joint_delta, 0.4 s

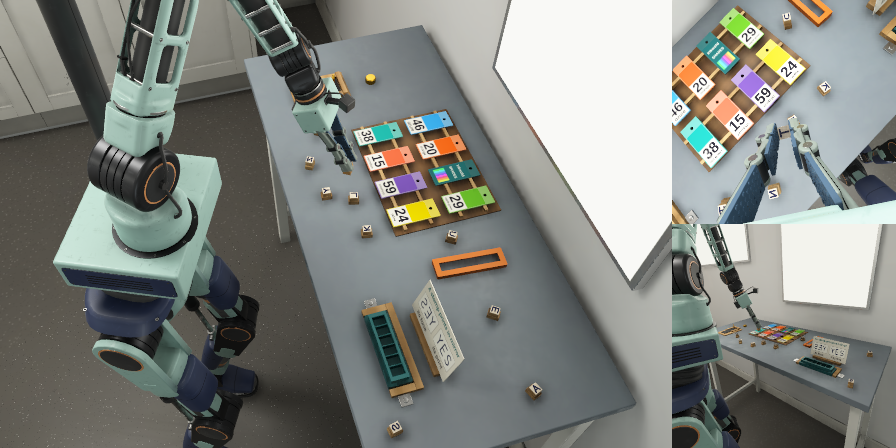R joints -67 28 -9 129 -53 22 116, 332 298 124, 40 -6 -92, -14 -99 0, 17. Torso joints 434. Base. Camera 448 -629 1199, -9 57 -82, 99 14 0

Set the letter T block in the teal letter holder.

R607505465490546496463494 B500500500
